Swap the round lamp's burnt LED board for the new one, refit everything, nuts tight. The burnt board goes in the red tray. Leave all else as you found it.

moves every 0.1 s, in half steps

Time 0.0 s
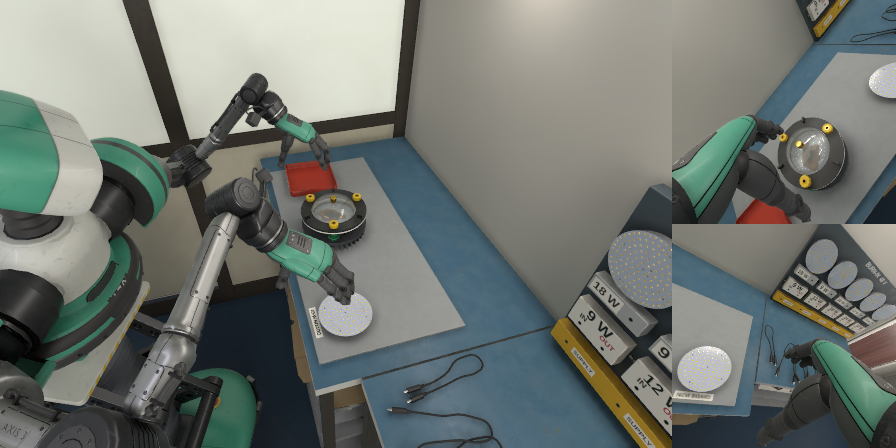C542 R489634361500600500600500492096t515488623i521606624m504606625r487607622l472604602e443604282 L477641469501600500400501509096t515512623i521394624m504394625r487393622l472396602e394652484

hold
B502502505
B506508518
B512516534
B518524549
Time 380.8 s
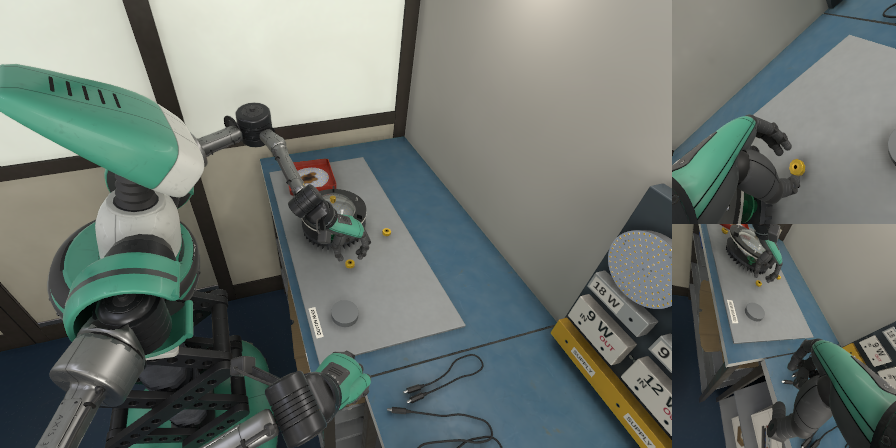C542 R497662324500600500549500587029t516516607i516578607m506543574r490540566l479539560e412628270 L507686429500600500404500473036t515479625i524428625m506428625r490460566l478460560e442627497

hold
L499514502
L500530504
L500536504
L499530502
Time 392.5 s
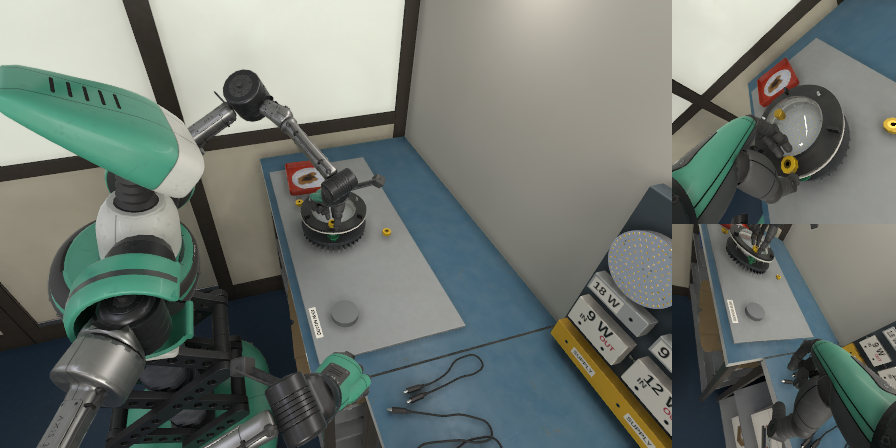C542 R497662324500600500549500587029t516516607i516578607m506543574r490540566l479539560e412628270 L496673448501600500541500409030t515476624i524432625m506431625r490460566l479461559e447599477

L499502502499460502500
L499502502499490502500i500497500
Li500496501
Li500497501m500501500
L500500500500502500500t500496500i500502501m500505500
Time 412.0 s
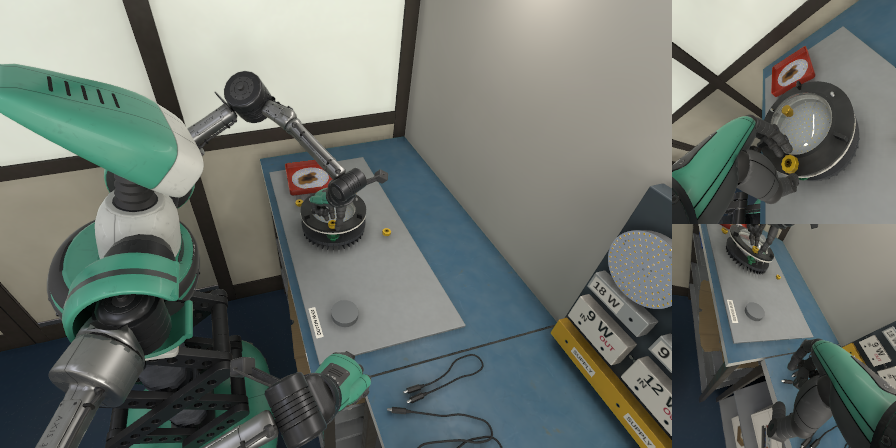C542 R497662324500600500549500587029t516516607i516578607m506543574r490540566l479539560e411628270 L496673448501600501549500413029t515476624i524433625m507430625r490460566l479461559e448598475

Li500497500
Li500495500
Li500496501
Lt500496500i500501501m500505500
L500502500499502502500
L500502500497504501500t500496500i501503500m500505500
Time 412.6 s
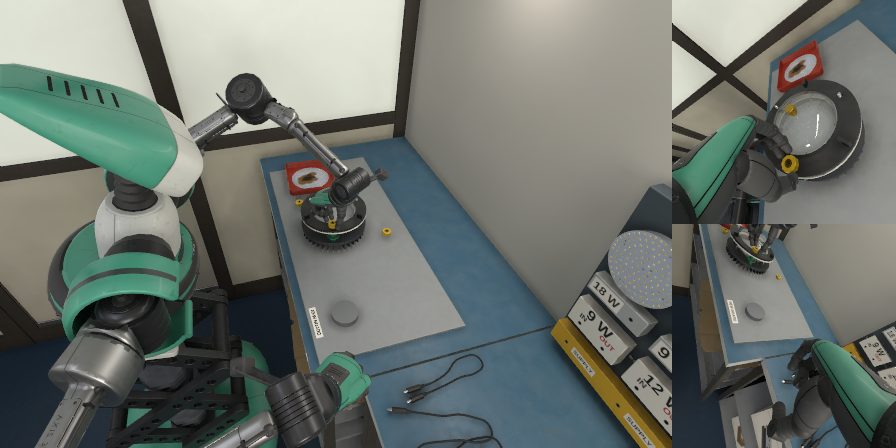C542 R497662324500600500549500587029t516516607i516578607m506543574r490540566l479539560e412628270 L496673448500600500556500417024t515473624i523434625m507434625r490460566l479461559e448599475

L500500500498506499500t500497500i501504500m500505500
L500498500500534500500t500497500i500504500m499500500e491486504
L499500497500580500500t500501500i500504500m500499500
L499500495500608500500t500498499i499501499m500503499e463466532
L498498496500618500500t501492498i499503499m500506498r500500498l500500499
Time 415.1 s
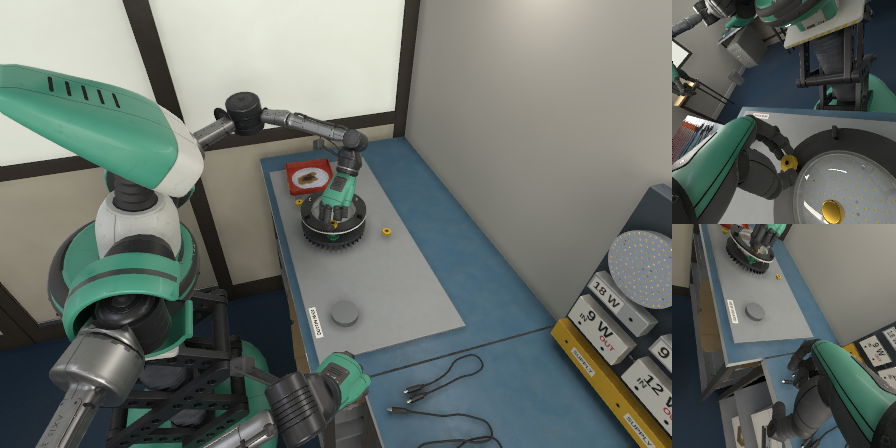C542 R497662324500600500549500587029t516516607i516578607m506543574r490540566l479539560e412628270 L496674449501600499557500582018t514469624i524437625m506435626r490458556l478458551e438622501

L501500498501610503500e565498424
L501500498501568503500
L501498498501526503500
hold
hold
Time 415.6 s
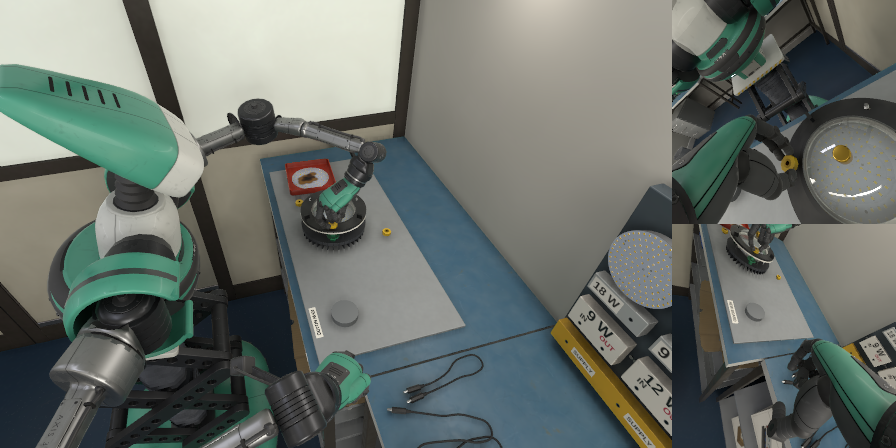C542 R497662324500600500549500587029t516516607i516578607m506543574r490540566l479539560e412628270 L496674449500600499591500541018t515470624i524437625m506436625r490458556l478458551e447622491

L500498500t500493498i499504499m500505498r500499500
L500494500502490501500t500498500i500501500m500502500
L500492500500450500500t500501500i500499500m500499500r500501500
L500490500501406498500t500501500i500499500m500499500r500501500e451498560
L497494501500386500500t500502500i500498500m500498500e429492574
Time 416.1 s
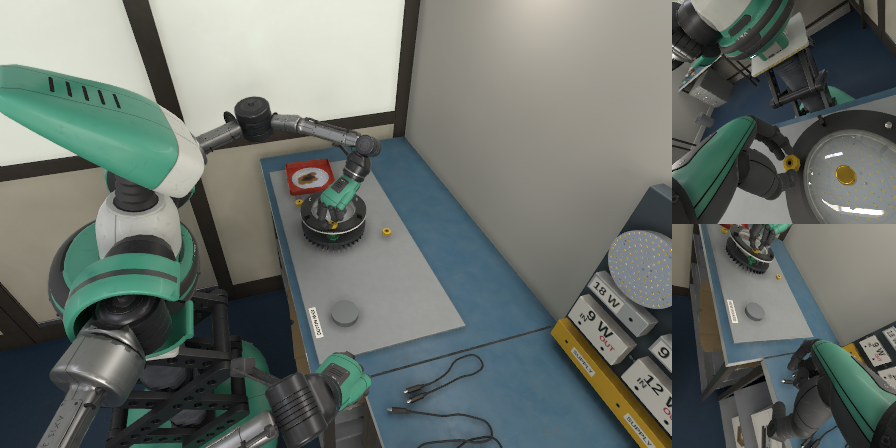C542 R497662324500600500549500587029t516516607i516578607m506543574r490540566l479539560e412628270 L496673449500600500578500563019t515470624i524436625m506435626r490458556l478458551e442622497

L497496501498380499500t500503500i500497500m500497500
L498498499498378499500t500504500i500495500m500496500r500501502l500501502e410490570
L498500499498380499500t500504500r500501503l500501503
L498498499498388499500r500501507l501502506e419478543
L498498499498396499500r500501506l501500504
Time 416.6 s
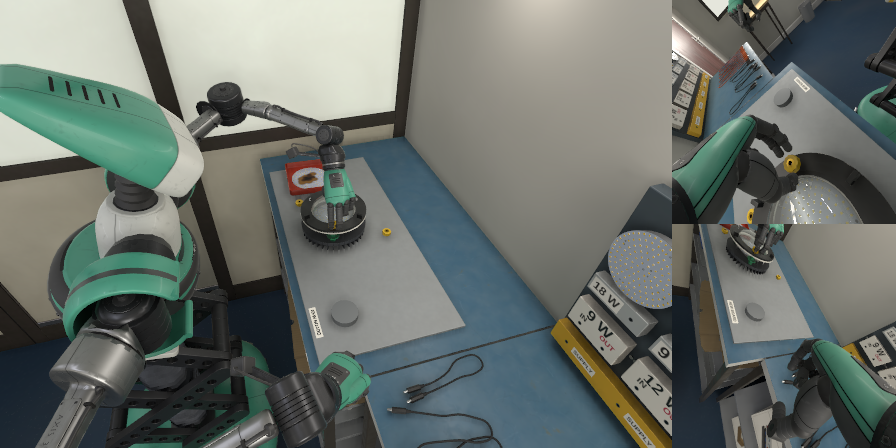C542 R497662324500600500549500587029t516516607i516578607m506543574r490540566l479539560e412628270 L496672449500600501471499596029t515475624i524431625m506431626r490459560l478460554e420618514

L498498499499404497500l500500502e446458513
L500500500499414497500r500500502l500500502
L500498500498418499500r500500502
L498500499500420500500
L499500497500418500500r500500502l500500501e510494494
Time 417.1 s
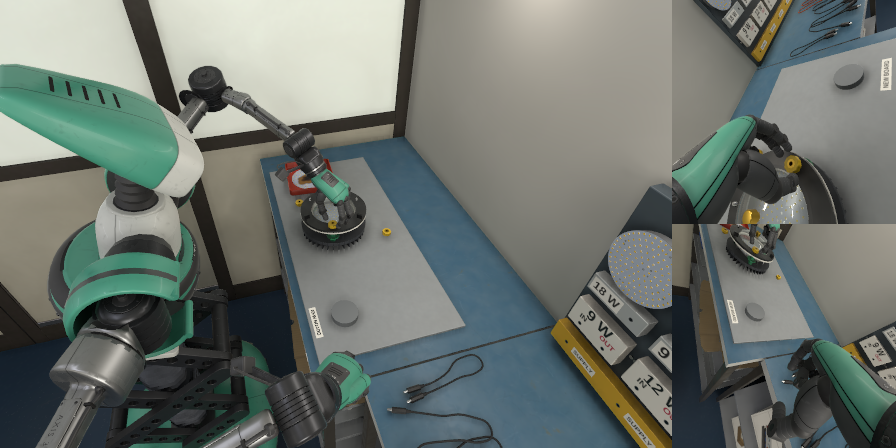C542 R497662324500600500549500587029t516516607i516578607m506543574r490540566l479539560e412628270 L496672449500600500414500551030t515476624i524430625m506430626r490460565l478460558e411608514

L501498498501416498500e527522497
L502498501501408498500l501500501
L502498501500396500500l501501501
L503498499500386500500
L503498499503380499500e591474428
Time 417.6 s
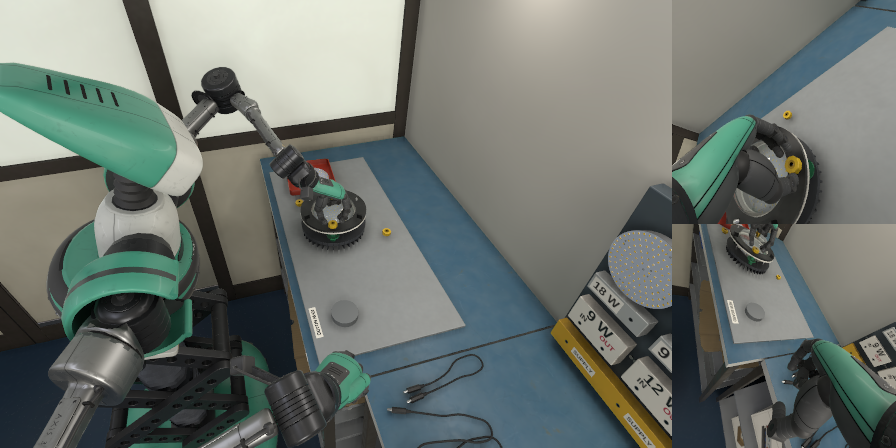C542 R497662324500600500549500587029t516516607i516578607m506543574r490540566l479539560e412628270 L496672449500600499409499458030t515476624i524430625m506430626r490460566l479461559e425607508

L501500498503380499500e588468413
L499500497502380501500e579480412
L498500499502380501500e566480411
L497506501501380503500e550468406
L498506499501380503500e539464405
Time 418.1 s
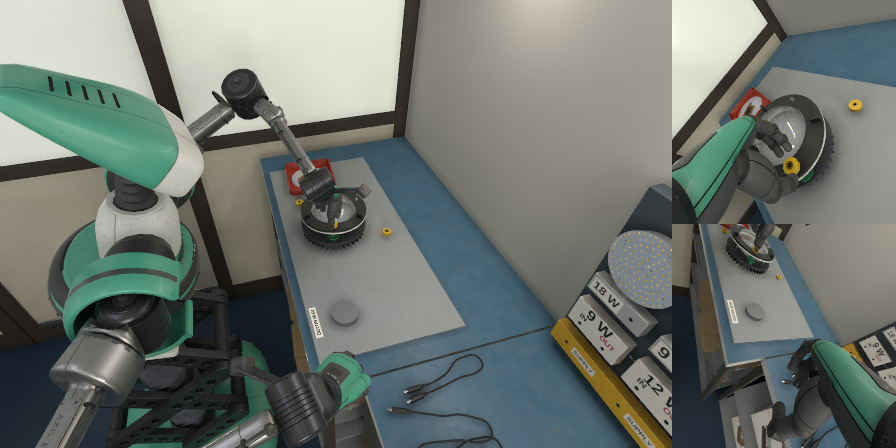C542 R497662324500600500549500587029t516516607i516578607m506543574r490540566l479539560e412628270 L496672449501600499486500401030t515476624i524430625m506430626r490460566l479461559e443600485

L499506497500380500500e532486426
L500504500500412500500
L499504502499460502500
L499502502499490502500i500496501
hold
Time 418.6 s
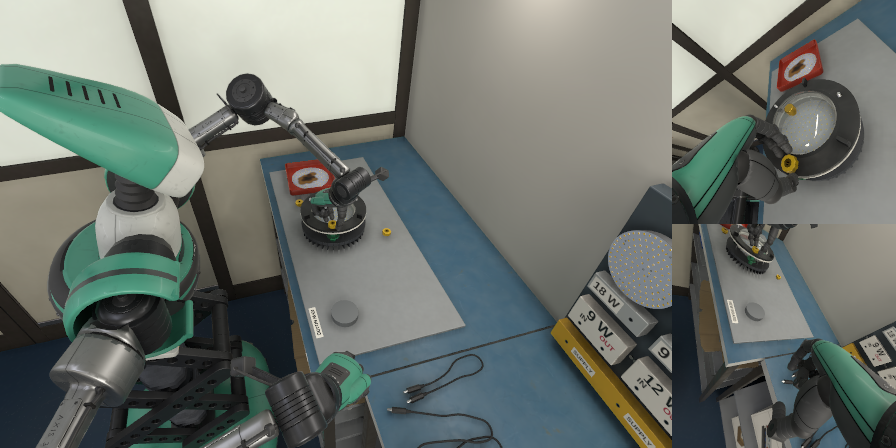C542 R497662324500600500549500587029t516516607i516578607m506543574r490540566l479539560e412628270 L496673448500600500557500418029t515476624i523433625m506431626r490460566l479461559e448599475

Li501497501m500501500
L499500502500502500500t500496501i501503501m500506500
L499500502500504500500i501504500
L499500502500504500500t500496500i500506500m500506500
L500500500500504500500t500494500i500506500m500506500
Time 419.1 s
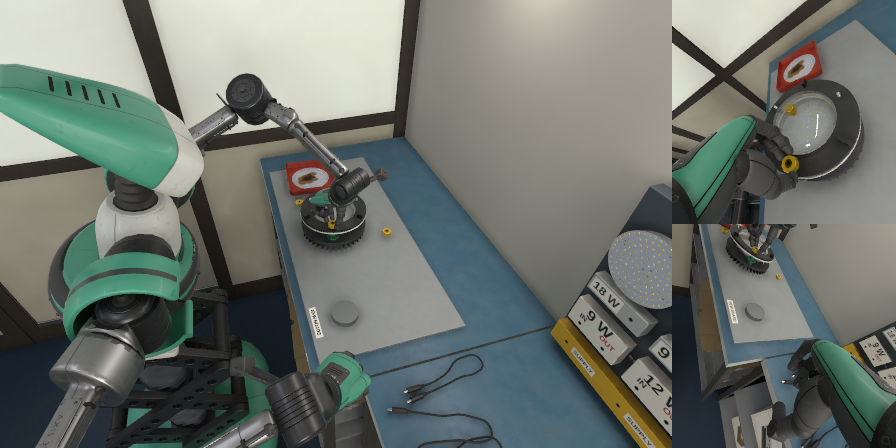C542 R497662324500600500549500587029t516516607i516578607m506543574r490540566l479539560e412628270 L496673448500600500555500417021t515472625i524436626m506436626r490460566l479461559e448599475

L501500498500534500500t500498499i500501499m500501499
L500500496498580499500t501492498i499503499m500503498r500500499l500500499
L499500495498610499500t501488497i498505498m500506497r500500497l500500497e464468534
L498500496500618500500t501486496i498508498m500508497l501500497
L497500498501618503500i499509497r500500497e447476559
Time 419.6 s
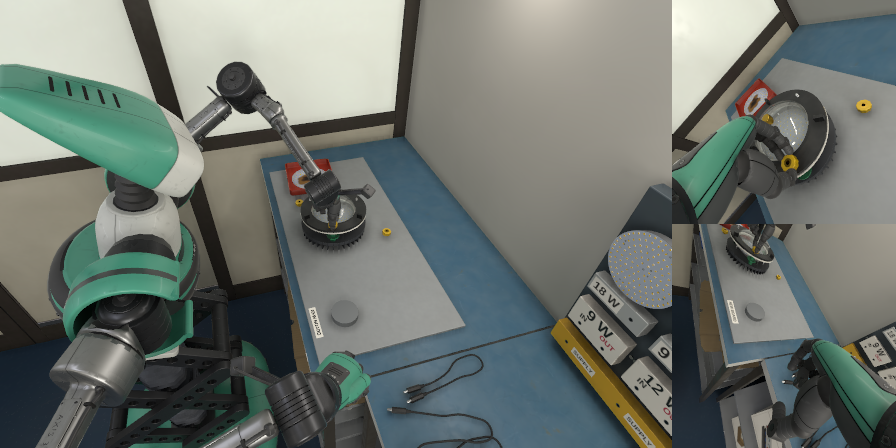C542 R497662324500600500549500587029t516516607i516578607m506543574r490540566l479539560e412628270 L496674448500600500486500401018t515469624i524436626m506436626r491460564l479461557e441594482

L496500500499618502500t501488496r500500497l501499497
L496500500500618500500e428502583
L495500501500618500500m500508497r500500497l500500498
L494500499499616502500t500489497r499500497l500500498
L495502501499612502500e423562585
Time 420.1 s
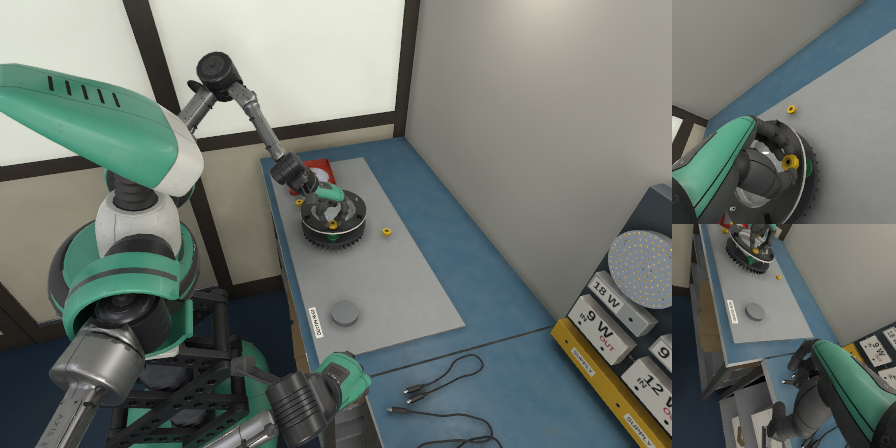C542 R497662324500600500549500587029t516516607i516578607m506543574r490540566l479539560e412628270 L495673448499600500406500467017t516468624i525437625m506436626r490460560l479461554e422597504

L495502501497604501500r500499497l500499498
L496500502497590501500
L496502502497582501500
L498502503497580501500t499489497r499499499l500499499
L498502503497578501500e497550517
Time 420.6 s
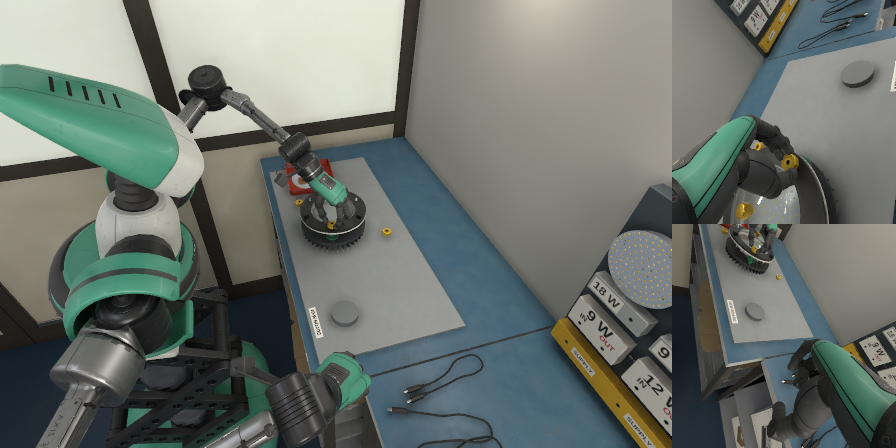C542 R497662324500600500549500587029t516516607i516578607m506543574r490540566l479539560e411628270 L495673449500600501409500542017t516469624i525437625m506437625r491459557l479460552e411609515

L498502503499578502500
L498502503499582502500t498489497r500498499l500499500
L501502503498592503500
L501502503498598503500
L501502503498608503500t496490497e574524464
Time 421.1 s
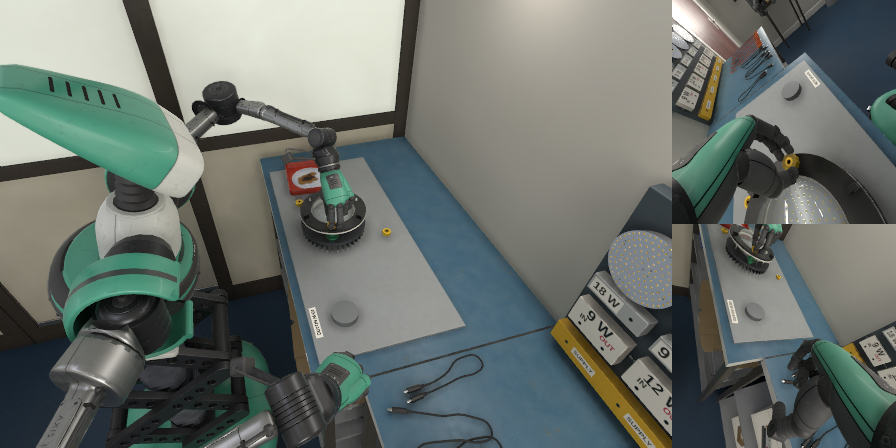C542 R497662324500600500549500587029t516516607i516578607m506543574r490540566l479539560e411628270 L496673449501600501474499597016t518468624i525436626m506437625r490457556l478458551e420620514

L501502503498610503500
L499500502498588503500t493491497i498511497
L498500503499558502500e545504466
L498502503499544502500
L497502505501540503500
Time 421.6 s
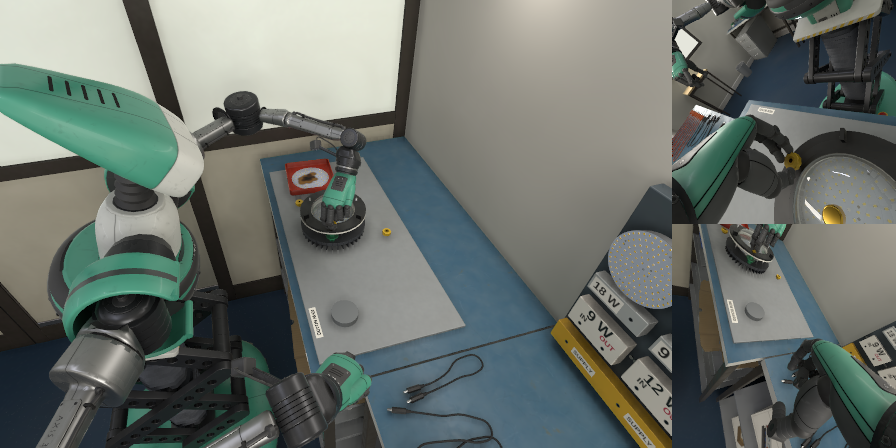C542 R497662324500600500549500587029t516516607i516578607m506543574r490540566l479539560e411628270 L497673449501600499543500590014t513467623i524434626m506440625r490457556l478458551e435622504

L496502507501540503500t500492498i498513496m500503499
L498502508501540503500t502494499
L496502507501540503500t503495499i499511497e528498472
L496502507502540504500i499511497m500500499e523494472
L497502510502540504500t501494498i499512496m501499500e523496472
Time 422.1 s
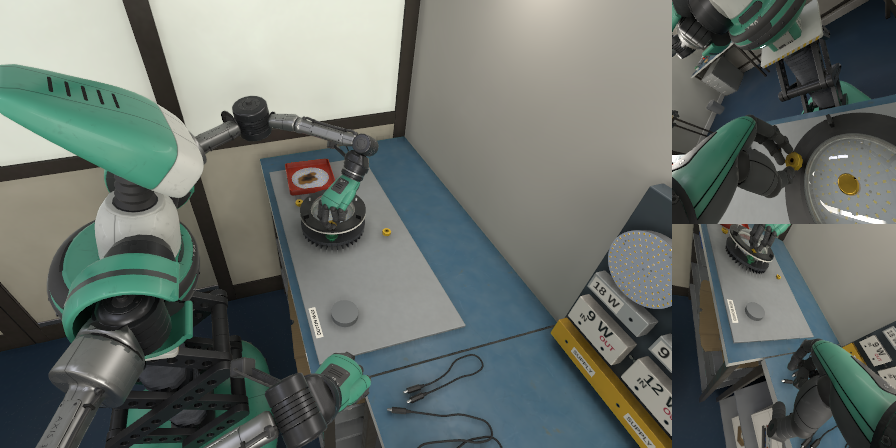C542 R497663324500600500549500587029t516516607i516578607m506543574r490540566l479539560e412628270 L497673448501600499570500571012t513465623i523434626m506443624r490457556l478458551e442623497

L495502509502540501500i499514496
L496504507502540501500
L498504508501536503500t502496498i499507498
L499506509502522504500t502500500i499504499m500501500r500500501l501501501
Lt501499500i499503500r500501502l501501502
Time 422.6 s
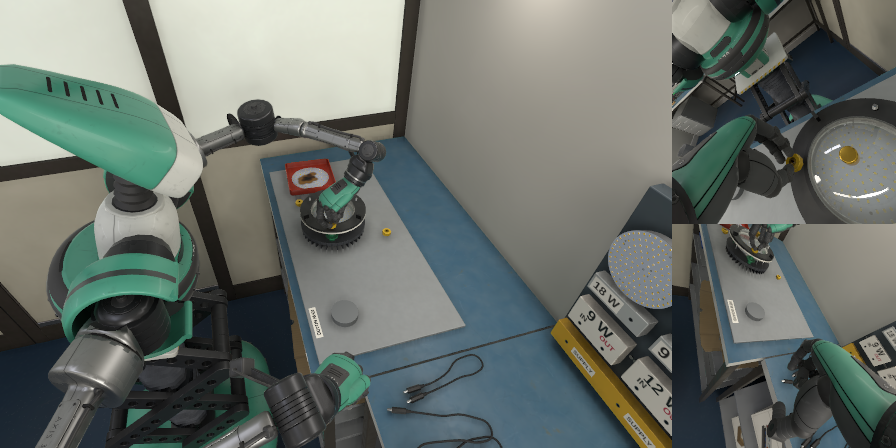C542 R497662324500600500549500587029t516516607i516578607m506543574r490540566l479539560e412628270 L496673448500600499591500542007t515463622i523440624m506441624r490457556l478458551e447623491

L501508510502502501500t501497500m500502500
Lt501496499i500504499m500502499
Lt501495499i500505499m500503499
hold
L499506509t501499499i500502499m500499499r500500501l501500501
L499504509502490501500t500508501i500495500m501493500r500502503l500500503
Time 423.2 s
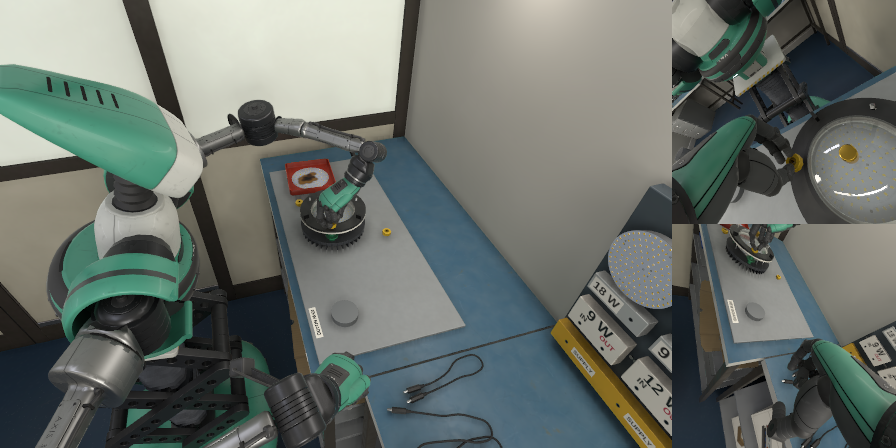C542 R497662324500600500549500587029t516516607i516578607m506543574r490540566l479539560e412628270 L496672448500600499591500542007t515462622i523440625m505441624r490458559l479459553e447623491

L499502509503450499500t500513502i501491501m501489501r500502507l500501504e474496533
L500498507503406499500t500515503i501491501m501489502e449494560
L498496503500384500500t500509501i501490501r500500504
L497498501498378499500t500503500i500493500m500498500l500500502e418496577
L498498499498378499500i500499500
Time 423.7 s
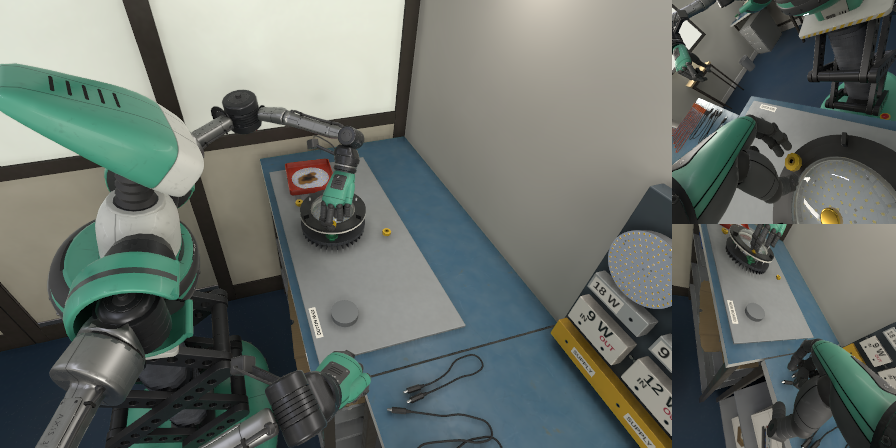C542 R497662324500600500549500587029t516516607i516578607m506543574r490540566l479539560e412628270 L496672449501600501524499597031t514475624i524428625m506430625r490460565l478460558e434621505

L497498501497380501500i500502500r500500501e410484559
L497498501497386501500l500501501
L497498501498392499500
Re500498500 L498500499498402499500e445460514
L498498499498410499500
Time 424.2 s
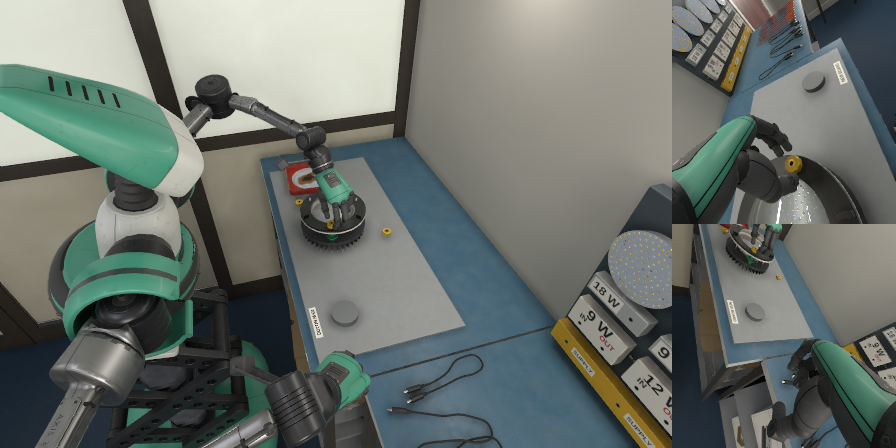C542 R497662324500600500549500587029t516516607i516578607m506543574r490540566l479539560e412628270 L496672449500600501433499574031t515476624i524430625m506430625r490460566l478461559e414615516

L500498500498416499500
L500500500498418499500e494476494
L500500500500418500500e512502495
L501498498501416498500e528520496
L501500498501404498500
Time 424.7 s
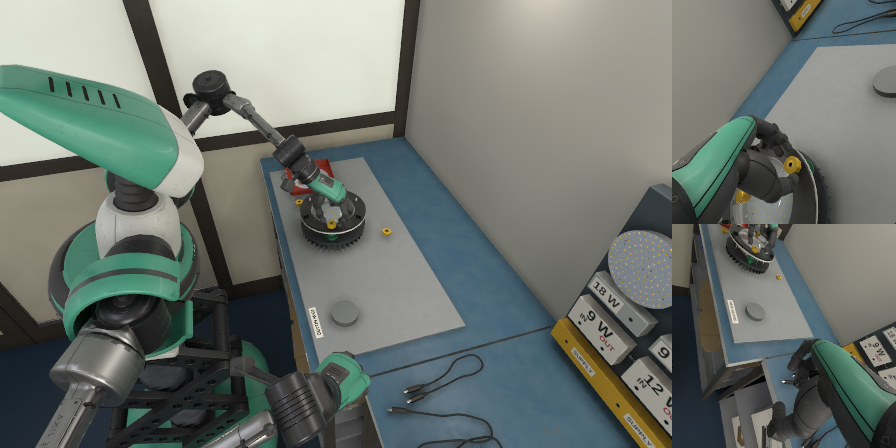C542 R497662324500600500549500587029t516516607i516578607m506543574r490540566l479539560e412628270 L495672449500600500400500506031t515476624i524430625m506430625r490460566l478461559e414612515

L502498501500392500500
L502498501500386500500
L501498498502382501500e590466425
L499498497502380501500e588466413
L500498500503380499500
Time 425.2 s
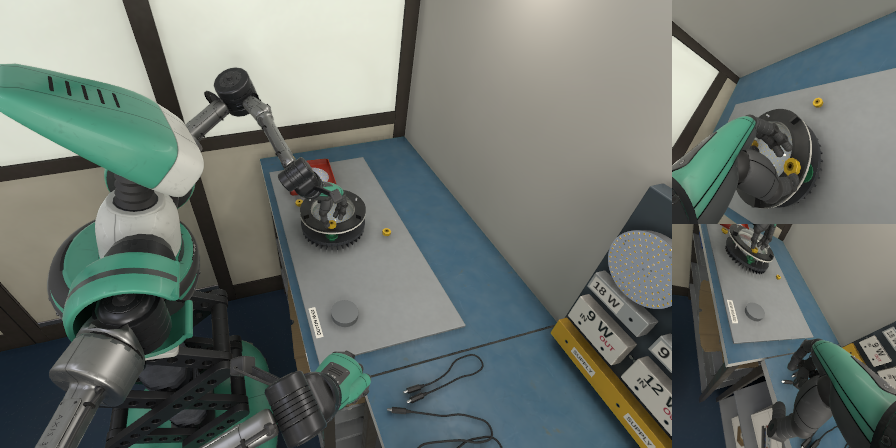C542 R497662324500600500549500587029t516516607i516578607m506543574r490540566l479539560e411628270 L496672449501600499447499415031t515476624i524430625m506430625r490460566l478461559e434605499

L497504501503380502500e565474408
L497508501501380503500e550456399
L498504499502378501500e537460406
L498506499502380501500e529480422
L500504500500416500500
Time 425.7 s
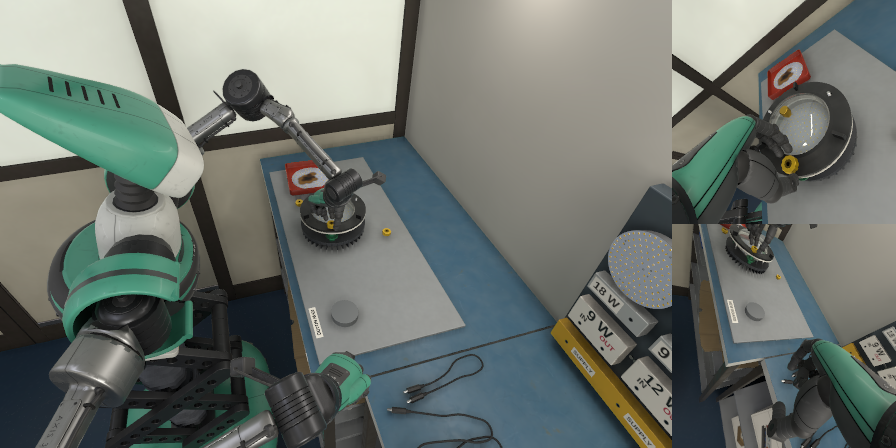C542 R497662324500600500549500587029t516516607i516578607m506543574r490540566l479539560e411628270 L496673448501600501550500414029t515476624i524434625m506430625r490460566l478461559e446597476

L499502502499464502500i500496501
hold
Li500495501
Lt500499500i500497501m500501500
Lt500495500i501502501m500505500
L498504499498504499500i501503500
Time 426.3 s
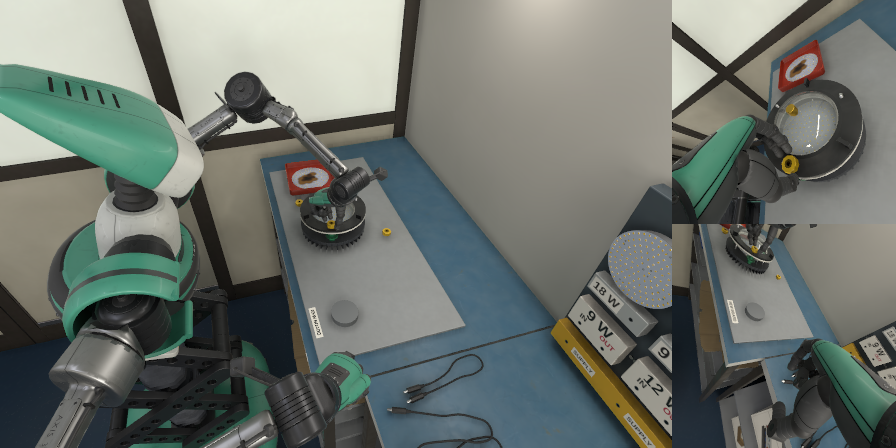C542 R497662324500600500549500587029t516516607i516578607m506543574r490540566l479539560e411628270 L495673448500600500557500418027t515475624i523434625m506432625r490460566l478461559e447598474

L498504499498506499500t500495500i501504500m500505500
L500500500500508500500t500496500i500505500m500505500
L501498498500538500500t500500499i500499500m500501500
L500500496500582500500t501495498i499501499m500502499r500500499l501500500e475470515
L498500496500610500500t500489497i499504498m500504498r500500497l501500498
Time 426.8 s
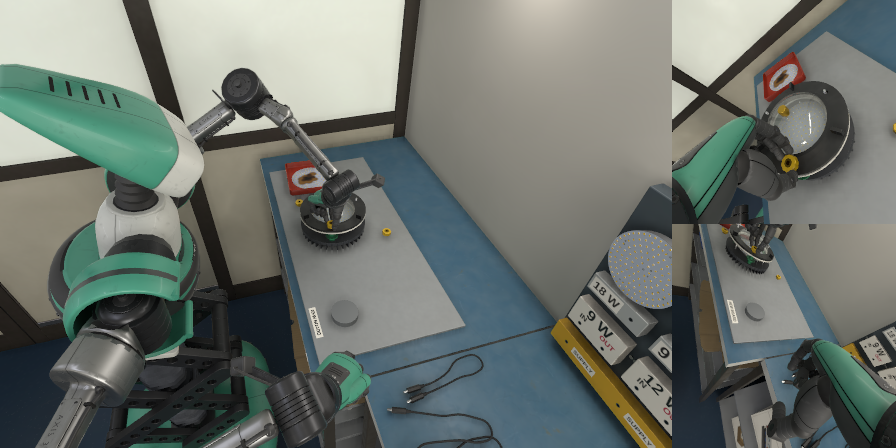C542 R497662324500600500549500587029t516516607i516578607m506543574r490540566l479539560e412628270 L495674448500600500538500407021t515471624i524436626m506435626r490460566l478461559e445595476

L497500498499618502500t501487497i499508498m500506497
L497500501499618502500i499508498r500500497l501500497e445480563
L497500501500618500500t497490498i499509498r500500497
L496500500500618500500t494491497r500500497l501500498e428504583
L493502500499618502500t491491497m500505498r500500497l500500498e424538599
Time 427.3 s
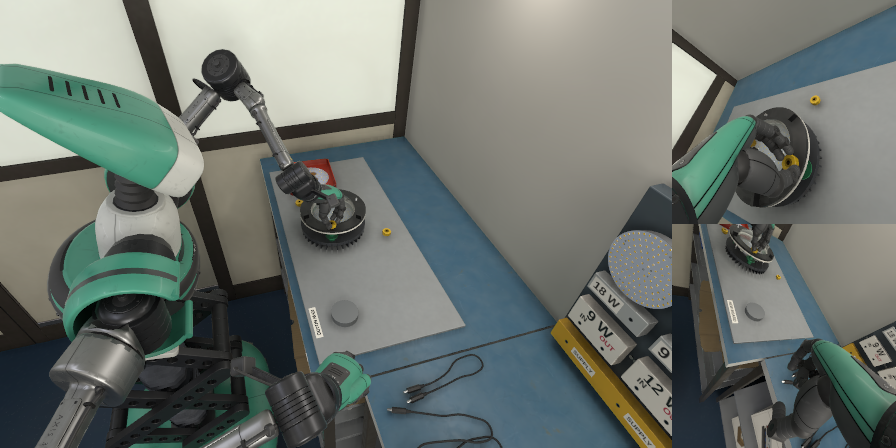C542 R497662324500600500549500587029t516516607i516578607m506543574r490540566l479539560e412628270 L495673448500600500435500424015t521467624i524437625m506437624r490460562l479461556e429591494

L495504501499594502500t492495498i499506498m500504499r500500497l500500498
L495508501500560500500t499500500i499502499m500503499l500499498
L497510501500542500500t500499500r500499498
L497510498499536502500t500497499i500503499m500504498l500499499
L496510500498536503500
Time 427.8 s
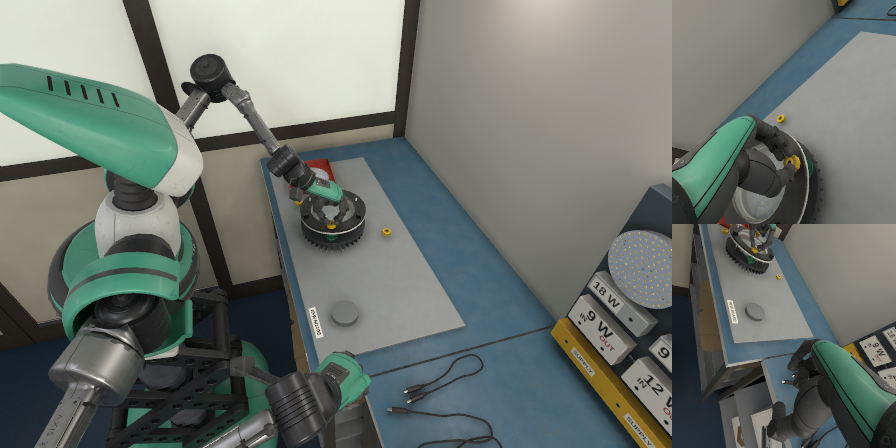C542 R497662324500600500549500587029t516516607i516578607m506543574r490540566l479539560e411628270 L494672448502600500401502485010t516463622i523439624m506437624r491460558l479460553e417599508

L496510502498536503500t500495498i500504499m500505498r499499499l500499499
L496510502500540504500
L496512502500556504500r500499499l500499499
L495512501500570504500r500499499
L495512501500576504500
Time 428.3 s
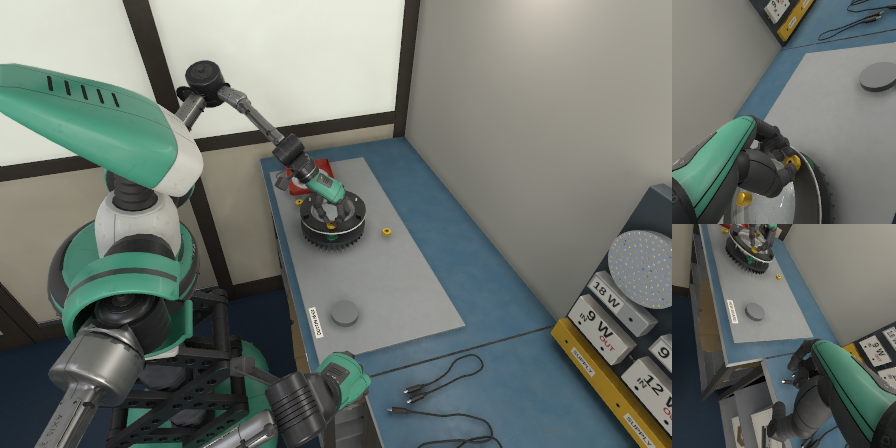C542 R497662324500600500549500587029t516516607i516578607m506543574r490540566l479539560e411628270 L494672449502600500405501533009t517463622i523439624m506437624r490458557l478458552e410606514

L496512500500578504500t499495499r500499499e502554517
L495512501499580506500r500499499
L493512500499574506500
L492512498499558506500
L494514499500542504500t499498499i500503499m501500500
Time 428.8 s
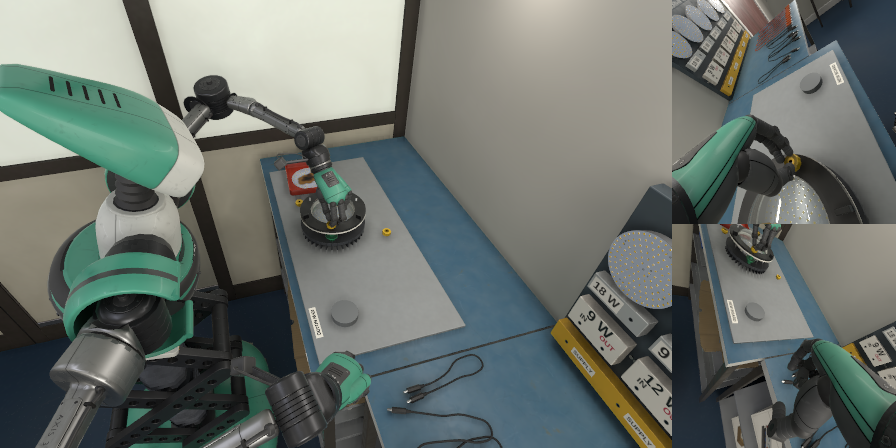C542 R497662324500600500549500587029t516516607i516578607m506543574r490540566l479539560e411628270 L495672449502600500445501584007t515461622i523439624m506441623r490457556l478458551e413616516

L497512501500534504500t500504501i500501500m500497502r500500501
L499512502500532504500r500501502l500501502
L499512502500534504500t500500501i500502500m500500501r500501503e524506491
L498512503500534504500t500497499i500503500
L498512503501538505500t500495499m500501501
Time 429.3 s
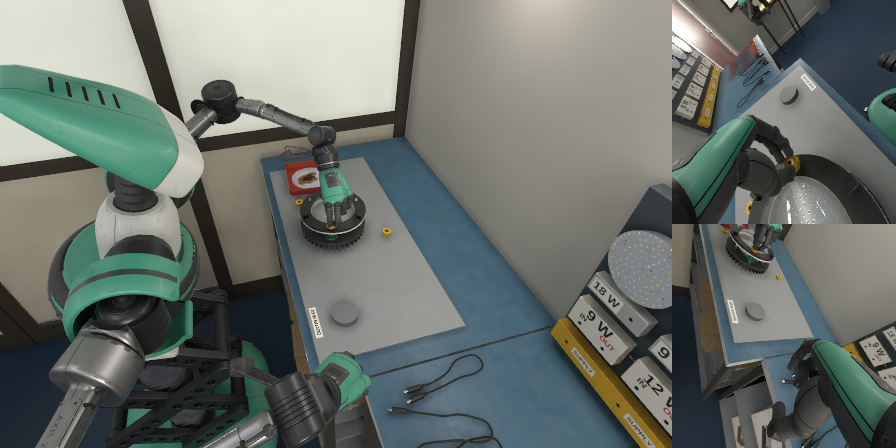C542 R497662324500600500549500587029t516516607i516578607m506543574r490540566l479539560e412628270 L495672449502600500471501596008t516464623i523439624m506442623r490458559l478459553e419618514

L498512503501568505500t500495498i500505499m500501500r500499499
L500512504501594505500t500495498m500501500l501500499e577512455
L501512503500582504500t500497499r499499498
L502512501500558504500t499501501i500502500m500498501r499500500
L501512503501544503500t499501501i499503500l500500501
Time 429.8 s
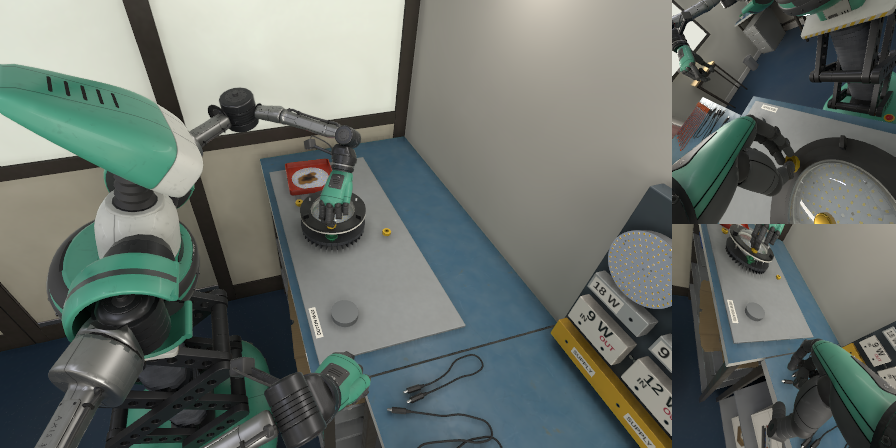C542 R497662324500600500549500587029t516516607i516578607m506543574r490540566l479539560e412628270 L495672449502600499533500595003t517460621i524440624m506443623r490458558l479459552e433621506

L501512503501540503500t499500500m500499500
L502512501502538504500
L502512501502544504500t498498500i500506499m500502500l500500499e533500468
L502512501501572503500t498497499i500506498r500500499e544500452
L502510501501594503500t498496499i499506498m500502500r500499498e552502438
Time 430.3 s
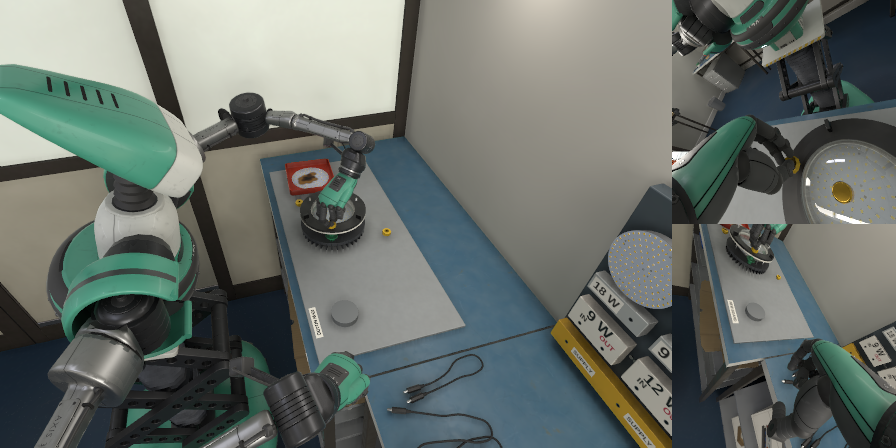C542 R497662324500600500549500587029t516516607i516578607m506543574r490540566l479539560e411628270 L495672449502600499575499566000t517457621i523442625m506444623r490458558l478459553e442621497

L502510501502566504500t500496499i499506498m500502499l500499499e535504456
L502510501502524504500m500501500e517504480
L502510504r500500499l501499499e503502495
hold
hold
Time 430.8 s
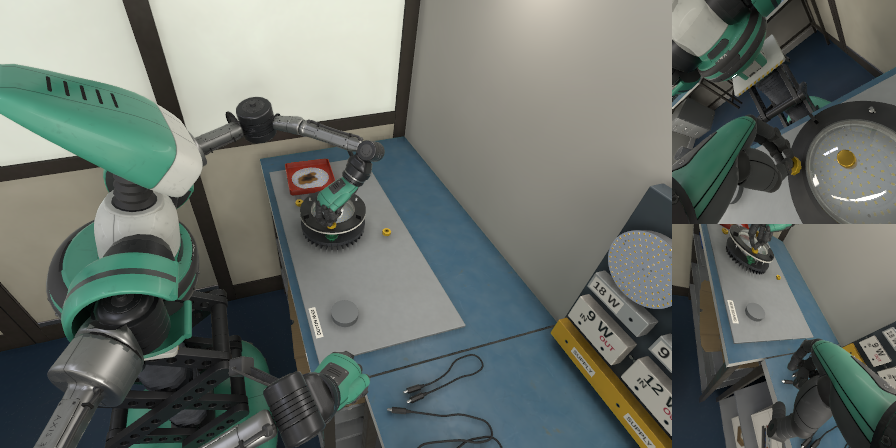C542 R497662324500600500549500587029t516516607i516578607m506543574r490540566l479539560e411628270 L495672448500600499591500542000t516454620i523442624m506446623r490457556l478458551e446621492

hold
L502502501500500500500
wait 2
Li499505499
hold
L502500501500500500500
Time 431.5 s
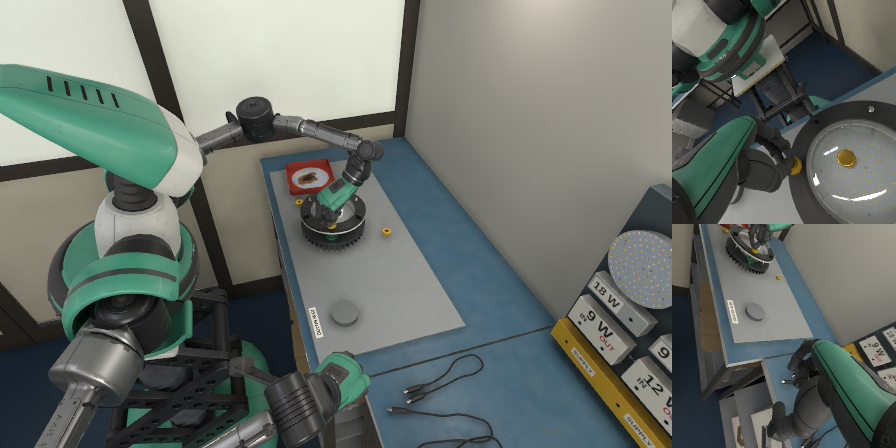C542 R497662324500600500549500587029t516516607i516578607m506543574r490540566l479539560e412628270 L495672448501600499591499541000t516454620i523443625m506446623r490457556l478458551e446621492

hold
hold
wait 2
L500500500500500500500
hold
hold
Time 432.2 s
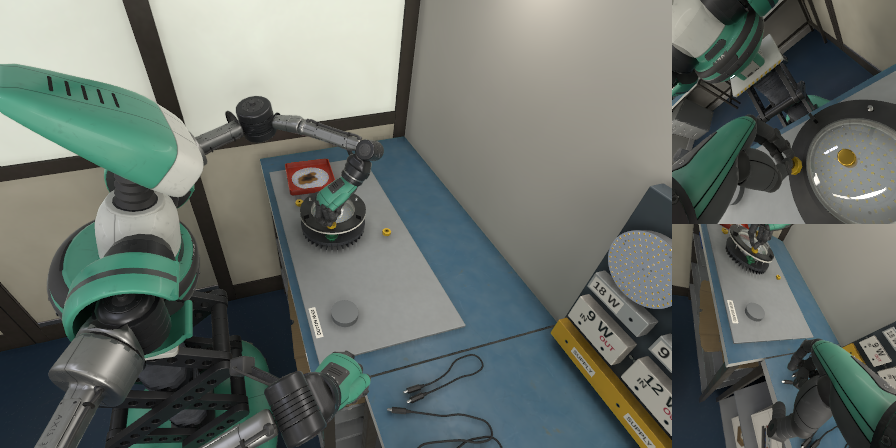C542 R497662324500600500549500587029t516516607i516578607m506543574r490540566l479539560e411628270 L495672448502600499592498540000t516454620i523443625m506446623r490457556l478458551e446621492

hold
Lt499500500
Lt499507502i500499500m500495501r500501502l500501502
Lt499517503i500491500m500488502r500502506l501503504
Lt499522503i501487500m500484502r500502508l501502507
Li501487500
Lt500509501i500493500r500501504l500500503
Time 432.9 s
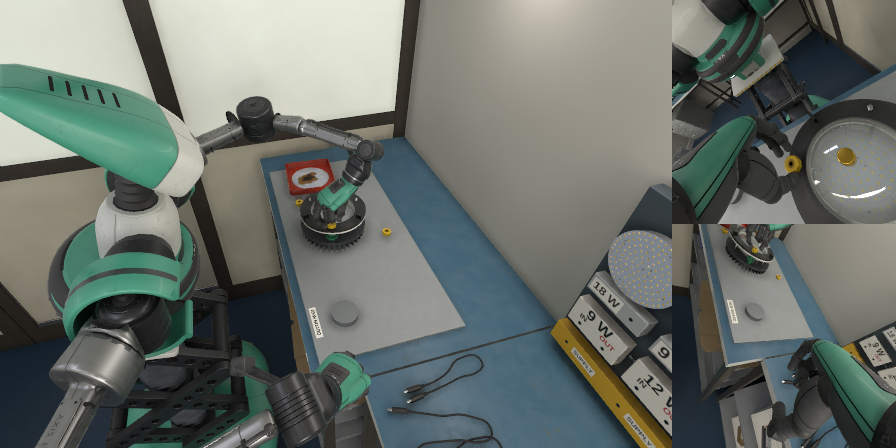C542 R497662324500600500549500587029t516516607i516578607m506543574r490540566l479539560e411628270 L495672448502600499591498540031t515476624i524429625m506430625r490460564l479460558e446621492

Lr500500502l500500502
hold
L500496500499496502500i500501500
L502488501501486503500
L501482503501472503500
L499488502500446500500
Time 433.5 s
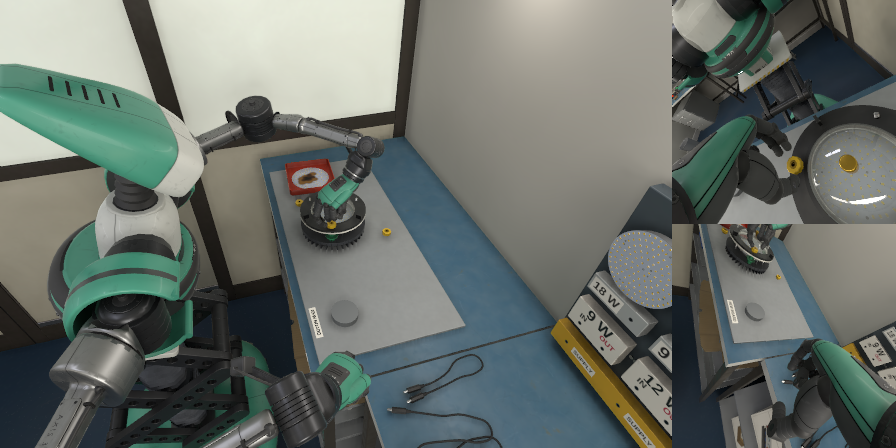C542 R497662324500600500549500587029t516516607i516578607m506543574r490540566l479539560e411628270 L495671448501600500588500547034t515478624i524429625m506429625r490460566l479461559e445620493

L499496502500422500500e457496549
L499498502500408500500
L498498499500400500500e431492562
L498498499499398497500
L500496500499398497500e423486552
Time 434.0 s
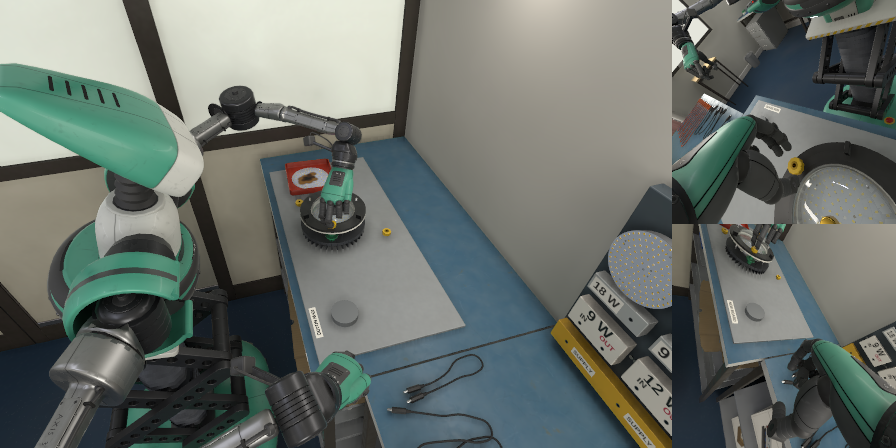C542 R497662324500600500549500587029t516516607i516578607m506543574r490540566l479539560e411628270 L495669449500600501521499598034t515478624i524429625m506429625r490460566l479461559e430619508

L500498500498398499500
L498498499498400499500
L498498499499404497500e437470521
L498498499501408498500
L498496499500412500500
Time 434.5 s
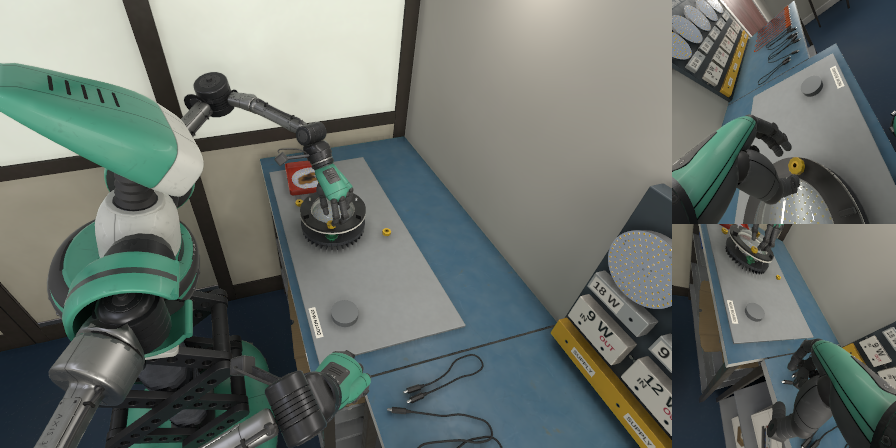C542 R497662324500600500549500587029t516516607i516578607m506543574r490540566l479539560e411628270 L495669449500600501436499576034t515478624i524429625m506429625r490460566l479461559e413612515

L500498500498414499500
L500498500499414497500e495474493
L500498500501412498500e517494491
L502496501500410500500
L502496501500408500500
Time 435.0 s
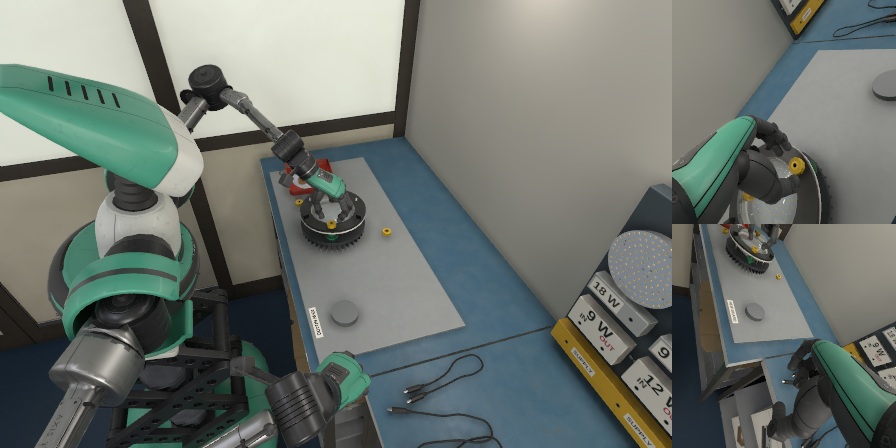C542 R497662324500600500549500587029t516516607i516578607m506543574r490540566l479539560e412628270 L495668449500600500400500507034t515478624i524429625m506429625r490460566l479461559e414607513

L501496498501416498500
L501496498501434498500
L502498501502456501500e533478471
L499500502502478501500
hold
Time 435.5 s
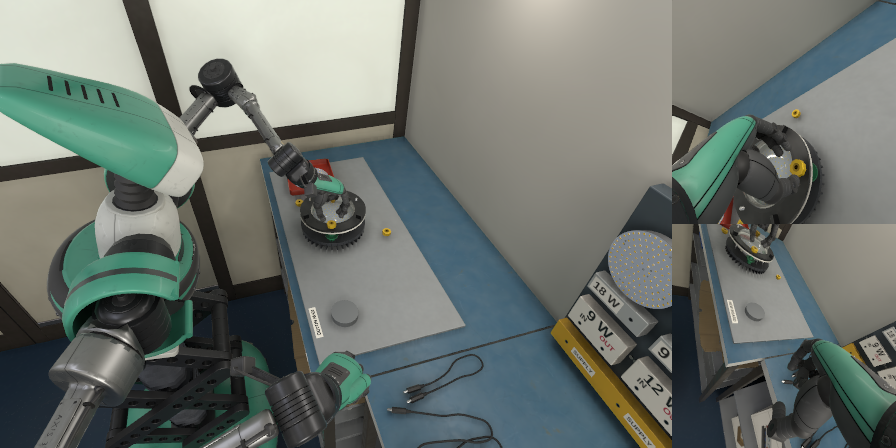C542 R497662324500600500549500587029t516516607i516578607m506543574r490540566l479539560e411628270 L495668449500600500410500457034t515478624i524429625m506429625r490460566l479461559e423601506

hold
hold
L500512500t500499500i500499501
L499524497t500495499i500501500m500502499r500500499l500500499
L498528496t500499500i500501500m500501500r500501500l500501500
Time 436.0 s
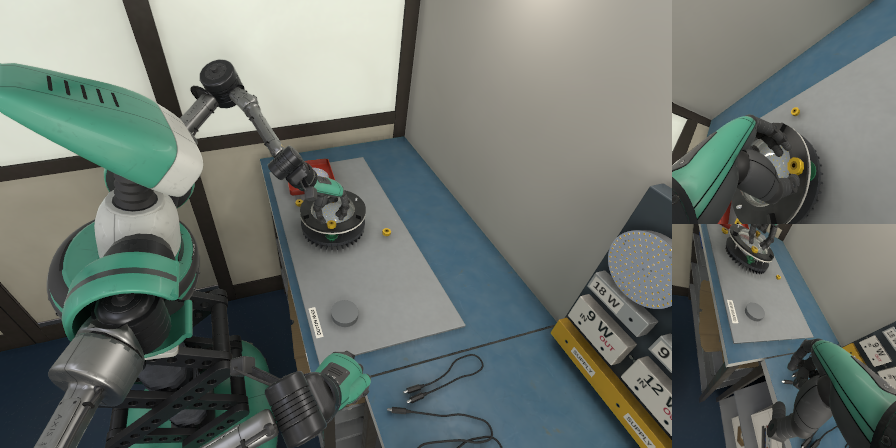C542 R497662324500600500549500587029t516516607i516578607m506543574r490540566l479539560e411628270 L495671448500600500410500456032t515476624i524429625m506429625r490460566l478461559e424602506

L498524499t500497500i500502500m500502500r500501500
L498516499t500493498i500504499m500504499r500500498l501500499
Lt500501500i500501500m501500500r500499500l501500500
hold
Li500498501m500498501l500500501
